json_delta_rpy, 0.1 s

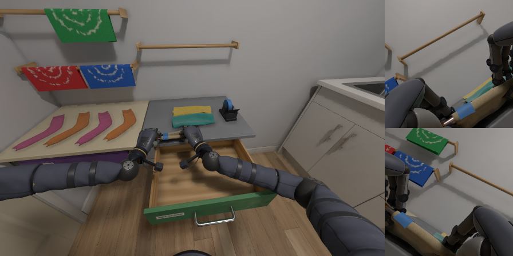R 610 51 831, 67 44 -59, 55 23 80, 5, tips 14 31 126, 20 51 126, 4 51 124, -13 47 121, -27 49 109. L 595 157 832, 76 -20 -62, -61 10 -79, 2, tips 16 -34 126, 22 -51 126, 4 -50 126, -12 -49 122, -27 -50 109. Base. Head 0 39. Camera 135 0 1257, 78 0 -63, 0 -100 0

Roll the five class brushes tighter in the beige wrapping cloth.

{"right": {"grip": 0.00}, "left": {"position": {"x": 1.1, "y": 0.0, "z": 1.0}, "grip": 0.28, "thumb": {"thumb_x": 0.0, "thumb_y": 8.9, "thumb_z": -0.1}, "index": {"index_x": -1.1, "index_y": -11.1, "index_z": -1.0}, "middle": {"middle_x": 0.0, "middle_y": -13.4, "middle_z": 1.8}, "ring": {"ring_x": 1.0, "ring_y": -10.9, "ring_z": 0.3}, "little": {"little_x": 0.8, "little_y": -7.6, "little_z": 0.2}}}
